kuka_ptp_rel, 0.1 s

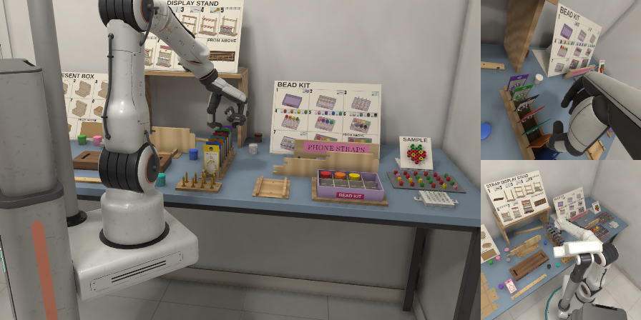R joints -40 0 115 -51 54 56, 516 278 142, -3 1 -100, 99 -16 -3, 20, tips 24 37 155, 24 96 157, 9 62 106, -14 57 93, -30 55 85. Torso joints 401. Base. Camera -269 -929 543, 54 77 -34, 82 -57 1

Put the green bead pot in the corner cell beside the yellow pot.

PTP_REL {A1 -2.54, A2 -0.09, A3 0.01, A4 0.11, A5 -0.44, A6 -0.58}
GRIP(20.0)
